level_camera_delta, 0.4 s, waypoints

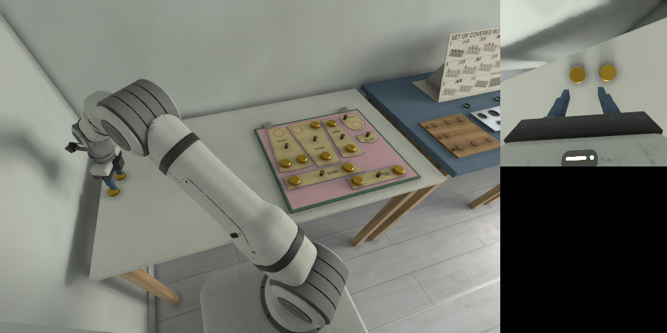R -468 652 460, -15 99 -1, -2 1 100, 54. Base. Camera 717, 0 78 62, 100 0 0

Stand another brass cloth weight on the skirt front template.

R468508487500497499500 B500500500
